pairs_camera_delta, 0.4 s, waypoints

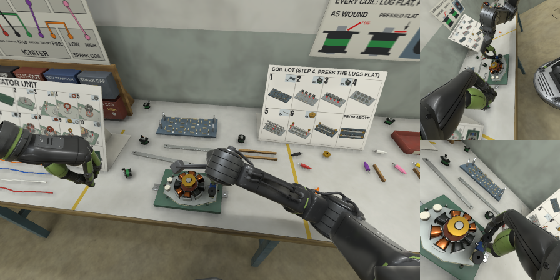R 10 115 599, -1 69 72, -1 -72 69, 20, tips 14 26 125, 24 61 125, 6 62 126, -10 40 58, -22 41 53. L -278 92 427, 0 70 71, -90 32 -31, 0, tips 16 -46 123, 24 -50 126, 6 -47 124, -10 -42 58, -22 -41 53. Base. Head -6 46. Camera 1376, 0 -70 -72

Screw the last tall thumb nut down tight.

R: position x=+0 y=+0 z=-3 rotation rx=+0.2 ry=-28.7 rz=-30.3 grip=+15 thumb thumb_x=+1 thumb_y=-6 thumb_z=-1 index index_x=+0 index_y=+10 index_z=+0 middle middle_x=+0 middle_y=+9 middle_z=+0 ring ring_x=+0 ring_y=+0 ring_z=+3 little little_x=+0 little_y=+0 little_z=+3 | L: position x=+0 y=+0 z=+0 rotation rx=+0.1 ry=+0.0 rz=+0.0 grip=+1 thumb thumb_x=+0 thumb_y=-5 thumb_z=-2 index index_x=-2 index_y=+6 index_z=-3 middle middle_x=+0 middle_y=+1 middle_z=-1 ring ring_x=+0 ring_y=+0 ring_z=+0 little little_x=+0 little_y=+0 little_z=+0 | base forward=+0 left=+0 turn_left=+0.0 | head pan=+0.0 tilt=+0.1
